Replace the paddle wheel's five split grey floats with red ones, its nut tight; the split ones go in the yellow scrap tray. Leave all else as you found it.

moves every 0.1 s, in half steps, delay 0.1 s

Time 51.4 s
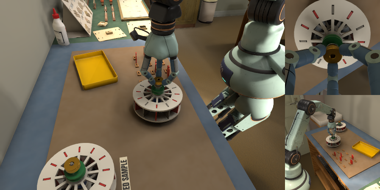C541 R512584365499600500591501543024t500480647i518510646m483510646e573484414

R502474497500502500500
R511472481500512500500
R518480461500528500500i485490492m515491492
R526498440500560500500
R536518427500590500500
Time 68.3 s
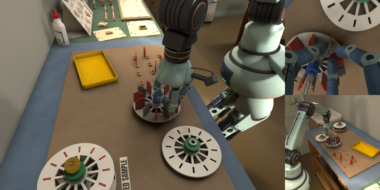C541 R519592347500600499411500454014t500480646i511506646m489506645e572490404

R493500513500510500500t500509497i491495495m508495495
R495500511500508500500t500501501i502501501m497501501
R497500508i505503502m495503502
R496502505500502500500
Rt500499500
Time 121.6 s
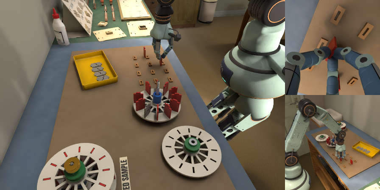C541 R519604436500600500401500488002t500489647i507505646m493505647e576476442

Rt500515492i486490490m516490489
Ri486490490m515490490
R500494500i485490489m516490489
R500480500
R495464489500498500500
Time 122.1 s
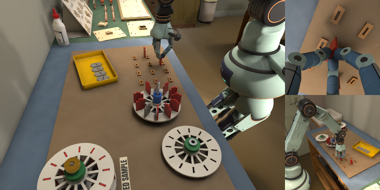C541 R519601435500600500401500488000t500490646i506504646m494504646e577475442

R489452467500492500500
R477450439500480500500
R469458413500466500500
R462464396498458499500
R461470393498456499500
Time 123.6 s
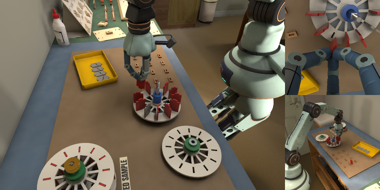C541 R498591373501600499445500416000t500490646i506504646m495504646e564491415

R502528501
hold
hold
R500500500
hold
R498502499501500496500
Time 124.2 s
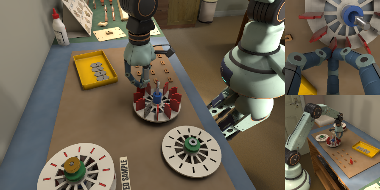C541 R498594373501600500445500416000t500490646i506504646m495504646e563493415

R496506499499500487500
R494508498499500484500
R496508499
R500508500
R502508501
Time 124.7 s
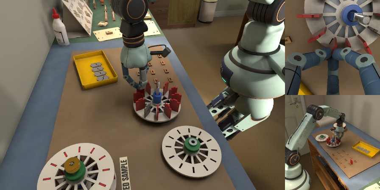C541 R497596373509600499446504416000t500490646i506504646m495504646e559497414

R500500500
hold
hold
hold
hold
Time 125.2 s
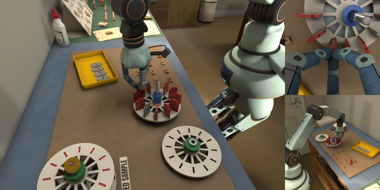C541 R497596373509600499446504416000t500490646i506504646m495504646e559497414

hold
hold
hold
hold
R500494500
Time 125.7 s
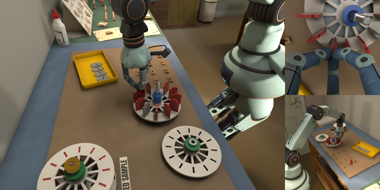C541 R497596373509600499446504416000t500490646i506504646m495504646e559497414

R500488500
R500490500
hold
hold
R500500500
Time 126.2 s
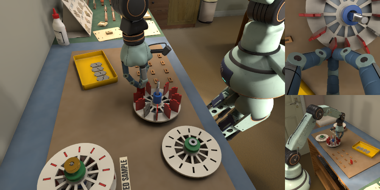C541 R497594373509600499446504416000t500490646i506504646m495504646e560496414

hold
hold
hold
hold
hold
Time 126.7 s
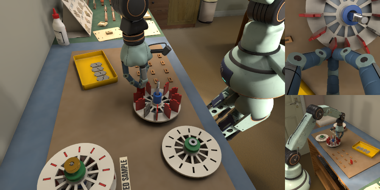C541 R497594373509600499446504416000t500490646i506504646m495504646e560496414

hold
R500502500
R502506501501504498500
R502510501
R500510500
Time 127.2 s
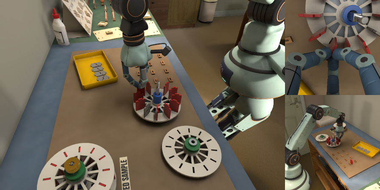C541 R498595373509600500444505417000t500490646i506504646m495504646e559497414

R500508500
R502508501
R502508501
R500508500
R500506500
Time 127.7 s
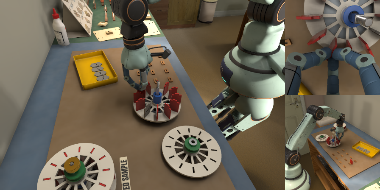C541 R498597373509600500444505417000t500490646i506504646m495504646e559497413

hold
R500500500
hold
hold
hold
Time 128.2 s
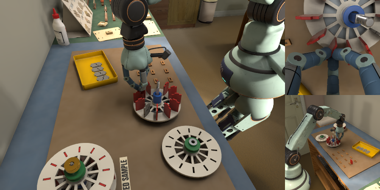C541 R498597373509600500444505417000t500490646i506504646m495504646e559498413

hold
hold
hold
Rt500513493i486491490m514491490
Rt500506497i493496496m507495496
Rt500499500i501500500m499500500
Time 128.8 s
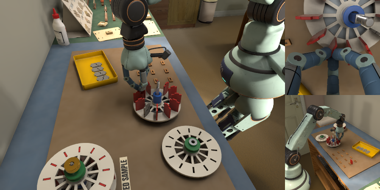C541 R498597373509600500444505417000t500490647i506504646m495504646e559498413

Rt500498500i502501500m498501500
Rt500496500i504502500m496502500
Rt500495500i505503500m494503500
Ri505502500
Rt500499500m496502501
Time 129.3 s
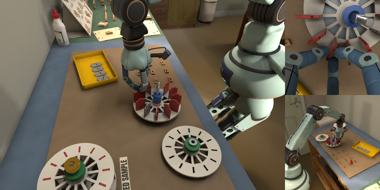C541 R498598373509600500444505417012t500483647i511507646m489507646e559498413

hold
R500490500i502500501
R500476500m499500500
R500456497503522502500
R501436491504556505500
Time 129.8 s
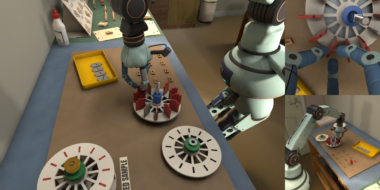C541 R498593373509600500439505421015t500484647i514508647m487508647e560496414

R505432476505582506500
R510446455506594505500
R513472441506602505500
R514496429505606506500
R515524435503606507500
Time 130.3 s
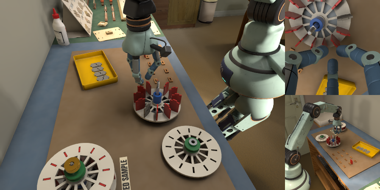C541 R500581360503600500400503497015t500484647i514508647m487508647e565493410

R511546447503604507500
R507558466501582506500
R505562484499548504500
R501550496499522502500
R500534500
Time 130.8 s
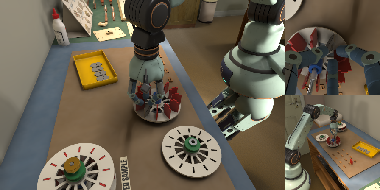C541 R502595352500600500417500555015t500484647i514508647m487508647e563499404

R500520500
hold
hold
Rt500502500i498500500m501499500
Rt500506500i495498500m504497500
hold
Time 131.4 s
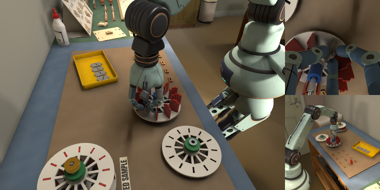C541 R502598352500600500417500556014t500485647i513508647m487508647e563500403

Rt500506500i495497500m504497500
Rt500501500i495497500m505497500
Rt500500499i495496499m500500499
Rt500503499i497498499m502498499
Rt500510496i493495496m507495496
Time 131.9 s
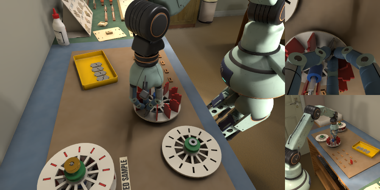C541 R502598352500600500417500556005t500488647i507505648m491506647e563500403

Rt500515493i489492492m513491492
Rt500516492i484489488m517490489
Rm515490489
R500494500m514490490
R500482500
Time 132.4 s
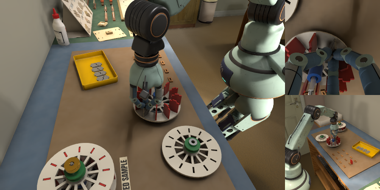C541 R502598352500600500417500556001t500491647i506505646m494505646e563499403

R500456500
R499430502500498500500
R493420513499494502500
R483428530498490506500
R466454557497484510500
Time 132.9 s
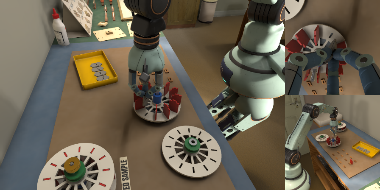C541 R501582354498600499415499553001t500491647i506505646m494505646e566493408

R451486581496476512500
R440510597497470515500
R437522605496466519500
R439526604498466520500
R439524604498466520500
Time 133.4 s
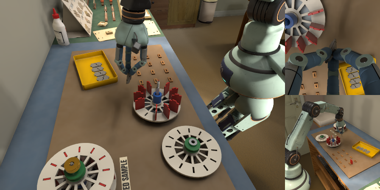C541 R486582378485599493405488530001t500491647i506505646m494505646e566487422

R437526605500466520500
R437524605502468521500
R437524605504468522500i487489490m513489491
R439526604504468522500
R437526605504468522500
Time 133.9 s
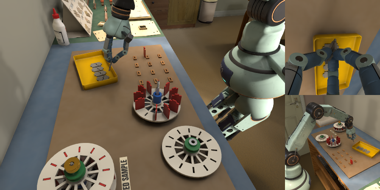C541 R468588406469594486405469500001t500491647i506505646m494505646e560489435

R437526605505468524500
R435526606507468525500
R437526608507470525500
R441532598508476520500
R450542582507484515500
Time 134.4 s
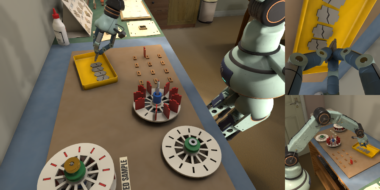C541 R450595435455587480418450473001t500491647i506505646m494505646e551498448

R467544553504490508500
R486536522
R496522505
R500508500
hold
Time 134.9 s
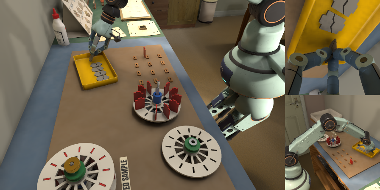C541 R444604444452585479422447466001t500491647i506505646m494505646e547504452

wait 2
Ri488489491m512490491
Rt500507496i494494496m506495496
Rt500499500i501500500m499500500
Rt500498500i502501500m498501500
Rt500496500i504502500m496502500
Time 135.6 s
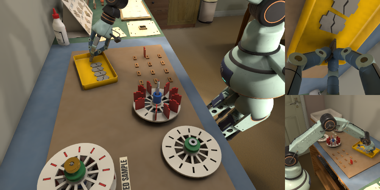C541 R444604444452585479422447466005t500488648i507506647m492506646e547504452

Rt500491499i509505500m491505500
Rt500491499i510504500m490505500
Rt500495499i507503500m494503500
Ri503501500m497500501
R504494501t500501500i501500500
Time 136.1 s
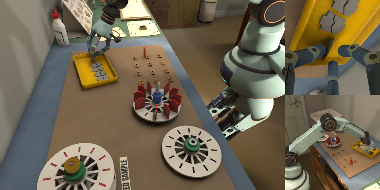C541 R444604444452585479422447466023t500480646i516510647m483510647e547504452

R511482505
R527464510500502497500
R548448515501504491500
R574452517505506484500
R599466517507510473500
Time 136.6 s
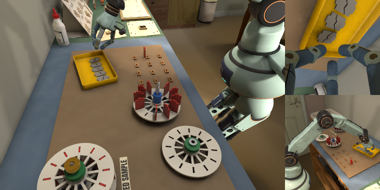C541 R454595447456588481418452468022t500481646i517510647m483509647e555494452

R612482516506512467500
R614494516507512466500
R617498516510512465500
R615500514510514465500
R608506514511514468500
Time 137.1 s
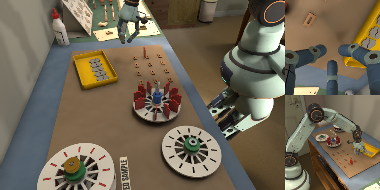C541 R486592452482598492405481476022t500481647i517510647m483509647e568482450

R597516513511512471500
R571524507509508474500
R536526504506506482500
R513522502
hold
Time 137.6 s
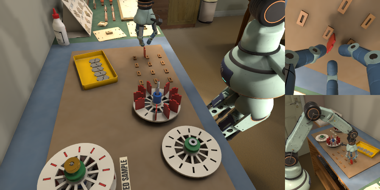C541 R502598455499600499401499483022t500481647i517510647m483509647e570481449

R500502500501500498500
R500500500
hold
R500508500
R496520502
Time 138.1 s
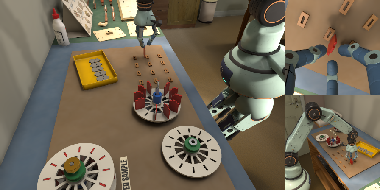C541 R502599455500600499401500483022t500481646i517510647m483509647e569481449

R494526501
R496528499
R500520500
hold
hold
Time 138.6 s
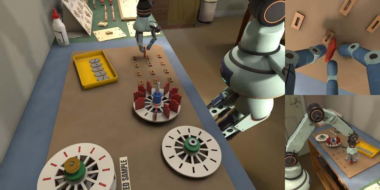C541 R501604455500600499401500483022t500481647i517510647m483509647e566484450

Rt500501500i499499500m502499500
Rt500505500i496497500m505497500
Rm505497500
Rt500505500i496498500m506497499
Rt500505500i495498500m506497499
Rt500505500i495498500m505497500
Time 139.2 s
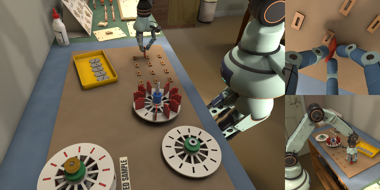C541 R501604455500600499401500483010t500487647i512507647m490506647e566484450

Rt500505500i495497500m504498500
Rt500499500i495497500m500500499
Rt500499499i495496499m499500499
Rt500503499i498498499m502498499
Rt500509497i493495495m508495496
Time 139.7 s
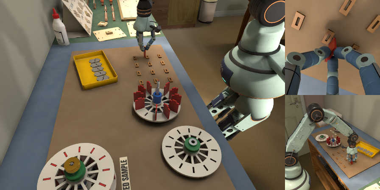C541 R501604455500600499401500483005t500487647i507505647m491506646e566484450

Rt500514494i488493491m514491492
Rt500515492i484490488m517489489
R500492500i485490489
R500478500
R499464484500502500500m515490490
